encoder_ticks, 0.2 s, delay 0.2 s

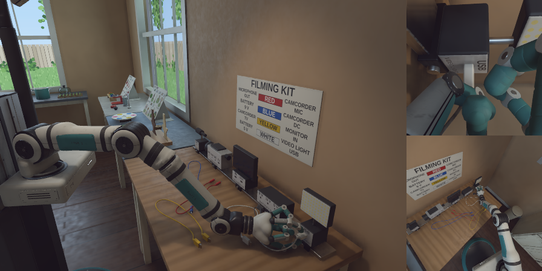R joints 15 79 61 -1 -46 58, 930 -224 62, 97 -24 -7, -17 -82 54, 28, tips 0 21 113, 26 -8 108, 11 20 141, 15 -17 84, -25 -4 144. Torso joints 643. Base. Camera 584 -864 649, 6 94 -34, 100 -7 -2
2215,2943,2738,2034,1530,2708,28,0,21,113,26,-8,108,11,20,141,15,-17,84,-25,-4,144,643,0,0,2048

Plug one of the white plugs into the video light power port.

2216,2925,2780,2034,1505,2707,33,0,28,100,26,-8,108,11,20,141,13,-17,93,-17,-2,141,643,0,0,2048
